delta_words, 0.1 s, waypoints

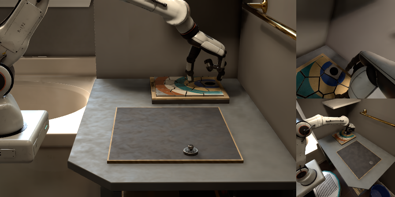R 214 462 1635, -2 99 15, 98 -1 20, 59, tips 22 9 177, 21 118 178, 9 62 105, -14 57 93, -31 55 84. Base. Camera 535, 0 32 95, 100 0 0

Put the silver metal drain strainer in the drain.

R left 18 near 97 tipnear 2 ccw 11 close 19t500514500i500484500m500500499r500500500l500500500 B500500500
